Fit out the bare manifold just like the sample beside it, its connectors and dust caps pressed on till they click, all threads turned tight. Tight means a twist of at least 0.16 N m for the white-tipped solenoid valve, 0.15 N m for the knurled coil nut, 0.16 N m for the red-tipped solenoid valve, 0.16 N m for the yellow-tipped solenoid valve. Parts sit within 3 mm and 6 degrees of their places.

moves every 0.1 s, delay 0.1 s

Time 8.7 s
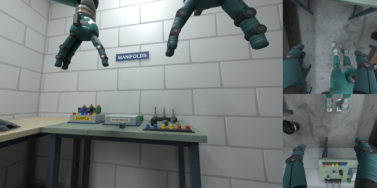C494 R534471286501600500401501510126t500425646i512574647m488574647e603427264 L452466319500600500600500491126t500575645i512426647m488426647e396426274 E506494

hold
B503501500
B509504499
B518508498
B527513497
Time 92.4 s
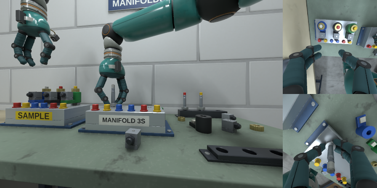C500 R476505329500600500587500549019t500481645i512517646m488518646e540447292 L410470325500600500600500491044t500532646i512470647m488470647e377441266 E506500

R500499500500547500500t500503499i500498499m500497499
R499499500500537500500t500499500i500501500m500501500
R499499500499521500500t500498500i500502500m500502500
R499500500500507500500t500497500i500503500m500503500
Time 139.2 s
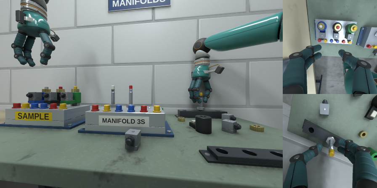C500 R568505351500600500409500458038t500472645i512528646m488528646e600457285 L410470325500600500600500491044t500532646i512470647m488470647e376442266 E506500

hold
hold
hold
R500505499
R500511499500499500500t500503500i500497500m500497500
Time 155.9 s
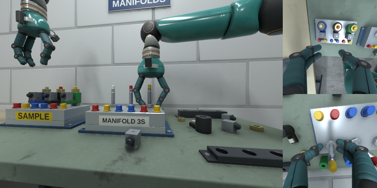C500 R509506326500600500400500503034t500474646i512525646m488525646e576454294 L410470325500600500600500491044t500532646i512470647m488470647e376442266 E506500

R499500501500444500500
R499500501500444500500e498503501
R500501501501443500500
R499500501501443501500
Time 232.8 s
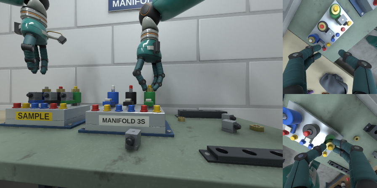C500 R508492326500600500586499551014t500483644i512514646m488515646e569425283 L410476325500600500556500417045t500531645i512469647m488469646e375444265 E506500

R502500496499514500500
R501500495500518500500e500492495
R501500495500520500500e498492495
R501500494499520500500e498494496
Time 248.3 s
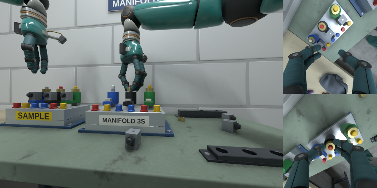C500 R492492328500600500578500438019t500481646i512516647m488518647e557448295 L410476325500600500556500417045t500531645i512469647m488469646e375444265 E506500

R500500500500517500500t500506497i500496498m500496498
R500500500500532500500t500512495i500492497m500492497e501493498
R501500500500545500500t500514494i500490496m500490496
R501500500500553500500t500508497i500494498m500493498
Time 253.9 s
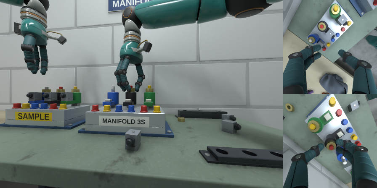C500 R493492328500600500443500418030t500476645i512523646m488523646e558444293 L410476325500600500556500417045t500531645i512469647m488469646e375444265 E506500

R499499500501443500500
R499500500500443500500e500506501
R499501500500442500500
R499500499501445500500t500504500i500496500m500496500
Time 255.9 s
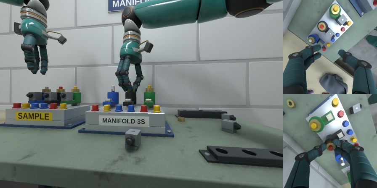C500 R493492328500600500424500434016t500483645i512515646m488518646e558443293 L410476325500600500556500417045t500531645i512469647m488469646e375444265 E506500

R500499501500558500500t500512495i500491497m500488496
R500499501500558500500e500490496
R501499501500558500500
R501499501500557500500
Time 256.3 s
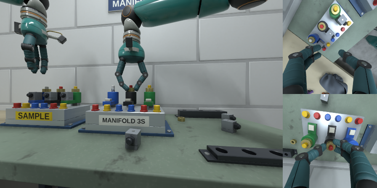C500 R493492327500600500401500515015t500483645i512515646m488518646e558439292 L410476325500600501556500417045t500531645i512469647m488469646e375444265 E506500

R501499501500558500500e499490496
R501499501500558500500
R501499501500558500500
R501499501500558500500e498491496
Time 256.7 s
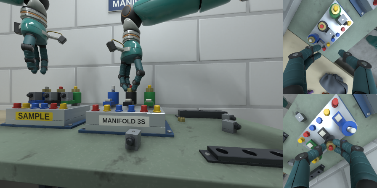C500 R493492327500600500439500579015t500483645i512515646m488517646e557437291 L410476325500600500556500417045t500531645i512469647m488469646e375444265 E506500

R501499501500558500500
R501499501500558500500e497489495
R501499501499558500500
R501499501499558500500e496489494
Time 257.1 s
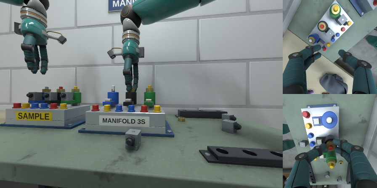C500 R492492327500600500532500595015t500483645i512515646m488517646e555432288 L410476325500600500556500417045t500531645i512469647m488469646e375444265 E506500

R501499501500558500500
R501499501500558499500
R501499501500557500500e494488493
R501499500500555500500t500509497i500495498m500493498
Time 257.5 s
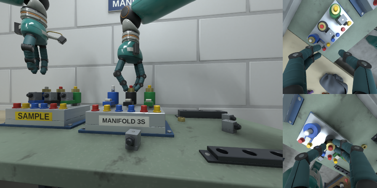C500 R492492328500600500593500537015t500483645i512514646m488517646e553428286 L410476325500600500556500417045t500531645i512469647m488469646e375444265 E506500

R501499500500547500500t500502500i500499500m500498500
R501499500499535500500t500499500i500501500m500501500
R500499500499519500500t500498500i500503500m500502500
Rt500497499i500504499m500504499
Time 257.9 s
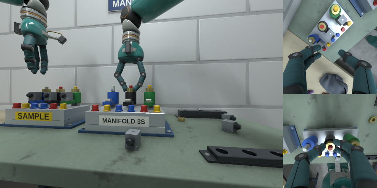C500 R492492328500600500599500487019t500481646i512515646m488518647e552425284 L410476325500600500556500417045t500531645i512469647m488469646e375444265 E506500

Rt500496500i500507500m500505500
Rt500496500m500504500
Rt500497500
R500500500500495500500e500498498
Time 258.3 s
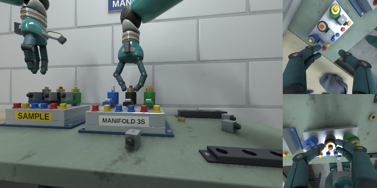C500 R492492328500600500599500485028t500477645i512522646m488523647e552425284 L410476325500600500556500417045t500531645i512469647m488469646e375444265 E506500

R501500500501482500500e500500501
R500500499501468500500
R500500499500456500500i500501500
R501501499500449500500e505509506
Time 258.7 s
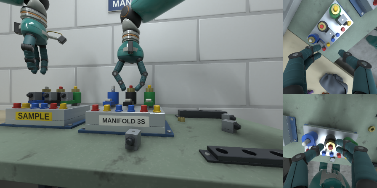C500 R492492328500600500596500529030t500476645i512523646m488523647e553427286 L410476325500600500556500417045t500531645i512469647m488469646e375444265 E506500

R501500500500446500500
R501500499500445500500
R501500499500446500500e505509505
R501500500501446500500
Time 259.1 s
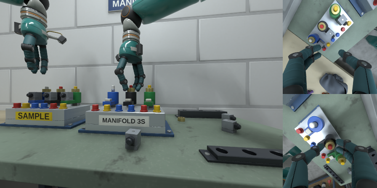C500 R492492327500600500553500585030t500476645i512523646m488523647e555431288 L410476325500600500556500417045t500531645i512469647m488469646e375444265 E506500

R501500500501446500500e503507504
R501500500500446500500
R501500500500446500500
R501500500500446500500e502508504
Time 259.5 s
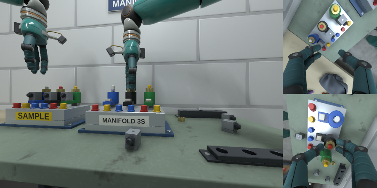C500 R493492328500600500465500594030t500476645i512523646m488523647e557436290 L410476325500600500556500417045t500531645i512469647m488469646e375444265 E506500

R501501500500445500500
R500500500501445500500e502507503
R500501501500446500500
R500499501500446500500e499507503
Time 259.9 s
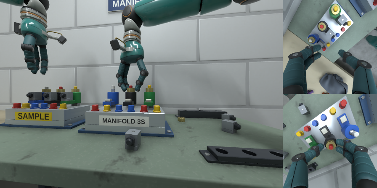C500 R493492328500600500412500547030t500476645i512523646m488523647e558438291 L410476325500600500556500417045t500531645i512469647m488469646e375444265 E506500

R500500501500446500500
R500500501501446500500e500505502
R500501501501446500500
R500500501500449500500t500504500i500496500m500495500
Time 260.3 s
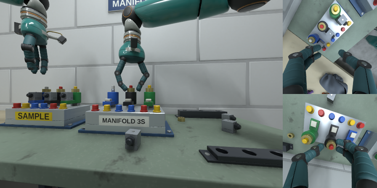C500 R493492328500600500409500459030t500476645i512523646m488523647e558442293 L410476325500600500556500417045t500531645i512469647m488469646e375444265 E506500

R499500500500457500500
R499500500500469500500t500504500i500496500m500495500e500502500
R500500500500485500500t500504500i500496500m500495500
Rt500504500i500496500m500499500
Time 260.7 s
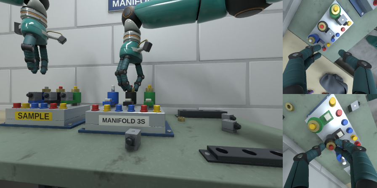C500 R493492328500600500437500422022t500480645i512520646m488519647e558444293 L410476325500600500556500417045t500531645i512469647m488469646e375444265 E506500

Rt500504500i500496500m500501500
R500500500500505500500t500502499i500499499m500497499
R500500500500518500500t500511495i500491496m500488496
R500500500500533500500t500518492i500485495m500482494
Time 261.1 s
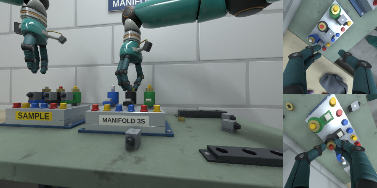C500 R493492328500600500429500430017t500483645i512518646m488518647e558443293 L410476325500600500556500417045t500531645i512469647m488469646e375444265 E506500

R501500500500545500500i500486495e501493498
R501500499500552500500
R501500499500555500500t500520491i500484494m500483493
R500499500499556500500e499491496
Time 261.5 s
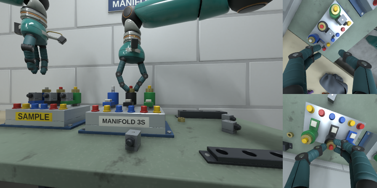C500 R493493328500600500400500497015t500484645i512517646m488517646e558441292 L410476325500600500556500417045t500531645i512469647m488469646e375444265 E506500

R500499500499556500500t500517492i500487495m500485494
R500499500500556500500t500518492i500486495m500484494
R500499500500556500500t500521490i500483494m500482493e498489496
R500499500500555500500t500523488i500481492m500480491
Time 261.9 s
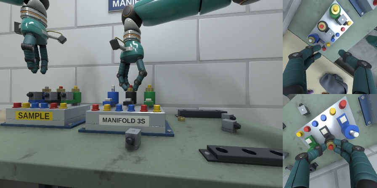C500 R493492327500600500431500573015t500484645i512517646m488516646e557437291 L410476325500600500556500417045t500531645i512469647m488469646e375444265 E506500

R500500501500553500500t500524487
R501499501499552500500m500480491e498492496
R502499501499551500500i500481492
R503499500500548500500
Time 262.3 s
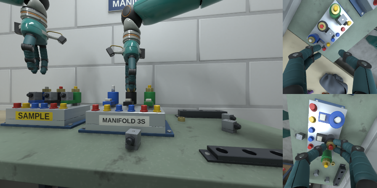C500 R493492327500600500503501600014t500484644i512516646m488516646e557433289 L410476325500600500556500417045t500531645i512469647m488469646e375444265 E506500

R504499499500542499500e501490495
R504499499500535499500e498491496
R504499499500530499500e500493496
R505499498500526500500e501494497
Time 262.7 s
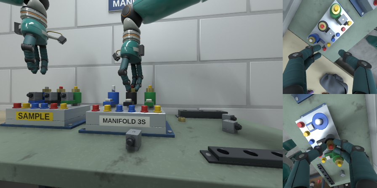C500 R493492327500600500550500587014t500484644i512516646m488516646e556431288 L410476325500600500556500417045t500531645i512469647m488469646e375444265 E506500

R505499497499523500500e501494497
R505499497499519499500
R505499497499510499500m500482493
hold
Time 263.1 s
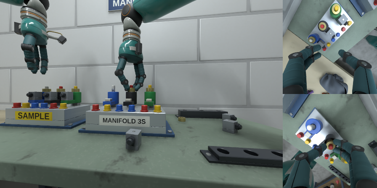C500 R493492327500600500574500567014t500484645i512516646m488514646e556429286 L410476325500600500556500417045t500531645i512469647m488469646e375444264 E506500

hold
R504499497500507499500
R504499496499514499500
R504499496499518500500
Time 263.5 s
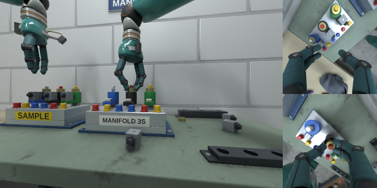C500 R492492327500600501579500562014t500484645i512516646m488514646e556428286 L410476325500600500556500417045t500531645i512469647m488469646e375444264 E506500

R503499496499520500500
R502499497499519499500t500525487i500479491m500485494
R501499498499516499500m500489495
R501499498500510500500
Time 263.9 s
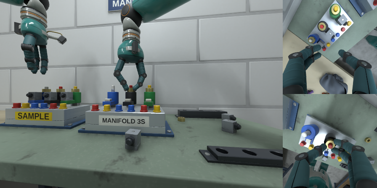C500 R492492326500600500593500536013t500484645i512517646m488510645e555427286 L410476325500600500556500417045t500531645i512469647m488469646e375444265 E506500

hold
hold
hold
R501499498499508500500
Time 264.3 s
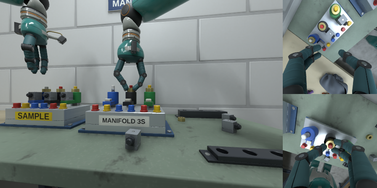C500 R492492326500600501594500533013t500484645i512517646m488511645e555427286 L410476325500600500556500417045t500531645i512469647m488469646e375444265 E506500

R501499497499516500500e497494496
R500499497499521500500
R500499497500522500500i500477490m500490496
R500499499500521500500i500475489m500497499
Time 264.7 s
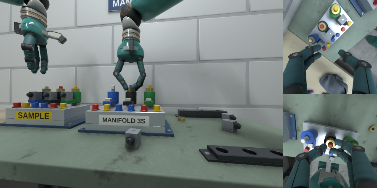C500 R492492326500600500600500506009t500485644i512519647m488504642e554425284 L410476325500600500556500417045t500531645i512469647m488469646e375444265 E506500

R499499500499518500500i500474488m500501501
R500499501500511500500t500522488i500476489m500494497
hold
R501499501500501500500
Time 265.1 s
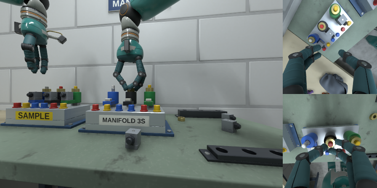C500 R492492326500600500599500488006t500486644i512519647m488499640e553424284 L410476325500600500556500417045t500531645i512469647m488469646e375444265 E506500

hold
Rt500516493i500481493m500500499
Rt500506498i500493498m500501500
Rt500499500i500501500m500502501
Rt500498500i500502500m500503501
Rt500497499i500503500m500504501
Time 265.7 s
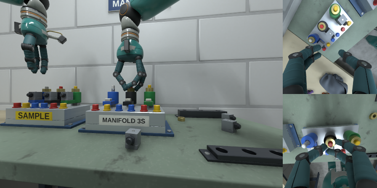C500 R492492326500600500599500488009t500484645i512521647m488499639e553424284 L410476325500600500556500417045t500531645i512469647m488469646e375444265 E506500

Rt500497500i500504500m500505501
Rt500492500i500505500m500517504
Rt500491501i500502500m500519506
Rt500494501m500517505
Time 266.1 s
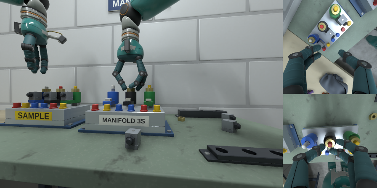C500 R492492326500600500599500488026t500476645i512525647m488513643e553424284 L410476325500600500556500417045t500531645i512469647m488469646e375444265 E506500

Rt500498501m500510503
R500499500m500506502
R500492500
R500482500500499500500m500502500
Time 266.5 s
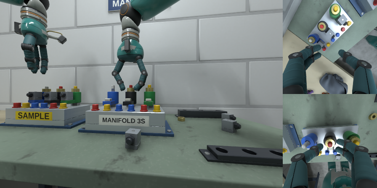C500 R492490326500600500599500488033t500474646i512525647m488523647e553424284 L410476325500600500556500417045t500531645i512469647m488469646e375444265 E506500

R503472500500492500500m500501500
R509469501500482500500e505491494
R517480504500467500500e513496498
R523495506500453500500e521505504
